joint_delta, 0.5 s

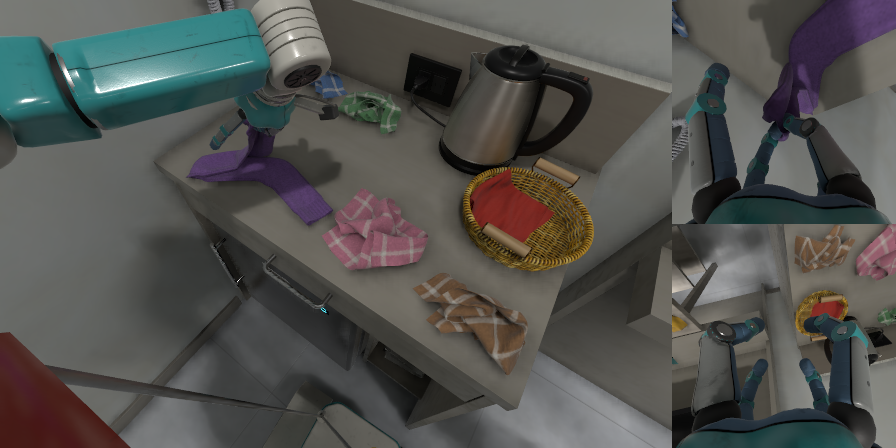R joints 27 44 -43 134 37 -99 38, 360 -198 413, 33 8 -94, 81 48 33, 59, tips 0 -36 123, 37 0 123, 0 36 123, -37 0 123. L joints 19 25 -31 86 -6 -98 104, 444 378 266, 19 58 -79, -20 -77 -61, 0, tips 0 4 124, 75 0 122, 0 -8 124, -76 0 122. Torso joints 641. Base. Head 31 54. Camera 138 38 595, 50 30 -81, 52 -85 0

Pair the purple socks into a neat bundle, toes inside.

R500500500500500500500501t500500500i500500500m500500500r500500500 L500453516467482502565501t500469473i500500500m500540461r500500500 B500500500
